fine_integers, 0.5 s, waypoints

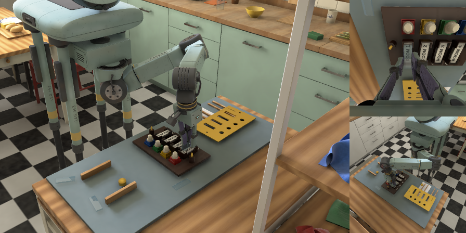R 662 16 80, 0 14 -99, -100 -1 0, 19. Base. Camera 1330 -679 770, -62 58 -53, 67 74 1
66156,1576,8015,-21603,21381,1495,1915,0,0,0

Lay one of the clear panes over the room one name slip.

66125,1555,7251,-21603,21382,1495,942,-12,19,0
